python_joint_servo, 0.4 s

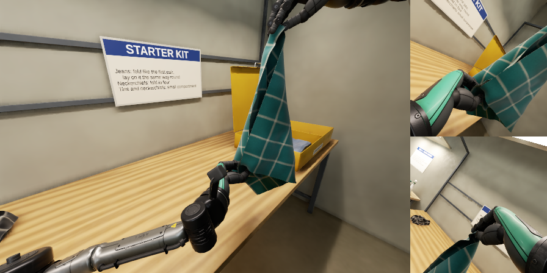R joints 113 8 -6 38 87 -93 -36, 570 -71 1419, 11 70 -71, 14 70 71, 0, tips 14 44 124, 24 48 125, 4 50 127, -13 47 122, -28 49 110. L joints 58 36 -64 123 -16 -60 148, 551 -36 1069, 57 -81 -14, -82 -55 -14, 0, tips 16 -44 122, 21 -57 125, 4 -57 124, -13 -53 122, -28 -54 109. Torso joints 225. Base. Head 10 12. Camera 161 16 1316, 92 17 -35, 17 -99 -3
right.servo_j([1.968, 0.145, -0.102, 0.667, 1.516, -1.629, -0.637])
right.gripper.move(0.000)
right.move_thumb(0.014, 0.044, 0.124)
right.move_index(0.024, 0.048, 0.125)
right.move_middle(0.004, 0.050, 0.127)
right.move_ring(-0.013, 0.047, 0.122)
right.move_little(-0.028, 0.049, 0.110)
left.servo_j([1.006, 0.621, -1.113, 2.155, -0.275, -1.044, 2.588])
left.gripper.move(0.000)
left.move_thumb(0.016, -0.044, 0.122)
left.move_index(0.021, -0.057, 0.125)
left.move_middle(0.004, -0.057, 0.124)
left.move_ring(-0.013, -0.053, 0.122)
left.move_little(-0.028, -0.054, 0.109)
torso.move(0.225)
base.move(0.000, 0.000, 0.000)
head.move(0.173, 0.210)

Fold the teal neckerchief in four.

right.move_thumb(0.018, 0.064, 0.115)
right.move_index(0.019, 0.036, 0.120)
right.move_middle(0.005, 0.041, 0.122)
left.gripper.move(0.001)
left.move_thumb(0.017, -0.052, 0.118)
left.move_index(0.020, -0.048, 0.122)
left.move_middle(0.004, -0.054, 0.123)
left.move_ring(-0.013, -0.052, 0.122)
